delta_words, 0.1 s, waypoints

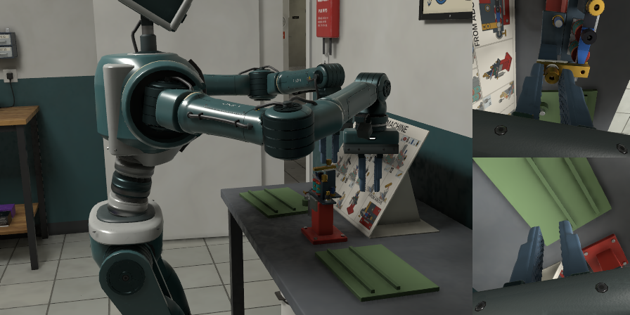R 276 341 1225, 0 100 -1, -99 0 14, 18. L 228 337 1479, 0 100 0, -100 0 -7, 18. Base. Camera 1379, -1 22 98, 100 3 0

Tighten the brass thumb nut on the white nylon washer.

R up 1 away 1 cw 1 L up 1 ccw 1 B500500500
